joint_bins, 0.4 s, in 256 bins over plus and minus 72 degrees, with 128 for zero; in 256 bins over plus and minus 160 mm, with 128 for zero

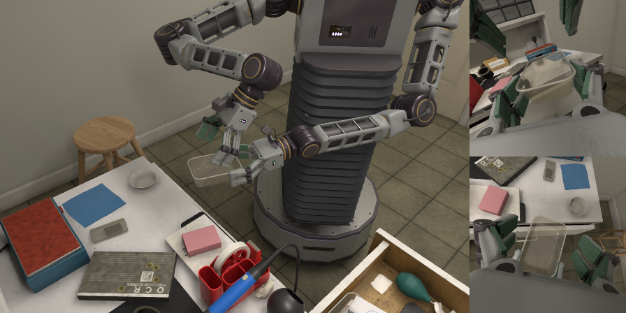R joints 51 62 -52 117 -140 109 102, 552 -406 142, 26 -51 -82, -89 -45 0, 105. L joints 34 -5 -66 75 -143 10 -8, 532 -366 70, 41 -91 -11, -91 -41 0, 84. Torso joints 267. Camera 1258 -292 707, -77 -6 -64, -8 100 0

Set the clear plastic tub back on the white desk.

130 128 125 128 129 129 132 238 128 128 128 128 128 128 128 183 127
